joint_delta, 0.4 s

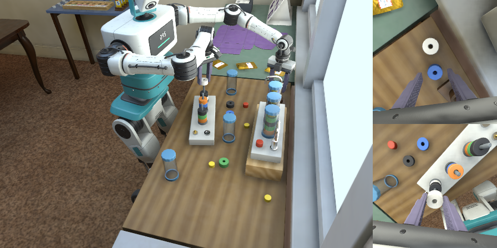R joints 94 -3 -92 100 -81 82 -43, 282 110 168, -11 8 -99, -57 -82 0, 40. L joints 86 34 -109 48 -78 72 -92, 600 356 44, 0 0 -100, 97 -25 0, 64. Torso joints 351. Base. Camera 795 -985 946, -38 65 -66, 89 45 -7

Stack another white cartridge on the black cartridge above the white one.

R460497453498453462499490 L476488502475500483489500 B500500500
